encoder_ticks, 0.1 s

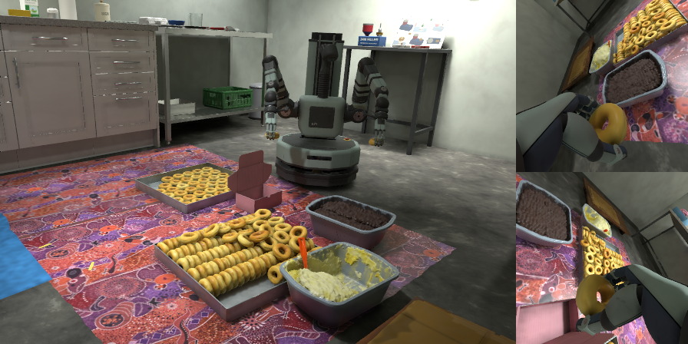R joints 166 21 3 116 13 -12 -21, 506 -259 377, 0 0 -100, 100 8 0, 61, tips 13 2 105, 18 76 106, 3 76 105, -10 72 102. L joints 163 -2 -18 116 -19 -12 -10, 504 256 377, 0 0 -100, -100 9 0, 60, tips 12 -3 104, 18 -76 105, 3 -76 105, -11 -70 102. Torso joints 18. Base. Camera 2478 -138 834, -95 -9 -31, -11 99 4
3933,2282,2082,3362,2191,1907,1813,61,13,2,105,18,76,106,3,76,105,-10,72,102,3906,2025,1845,3369,1832,1917,1937,60,12,-3,104,18,-76,105,3,-76,105,-11,-70,102,18,0,0,2048

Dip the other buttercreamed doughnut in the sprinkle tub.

3933,2282,2082,3363,2191,1907,1812,57,13,5,105,18,75,106,3,75,105,-10,72,102,3906,2025,1845,3370,1832,1917,1937,57,12,-4,104,18,-74,105,3,-75,105,-11,-70,102,18,35,42,2034
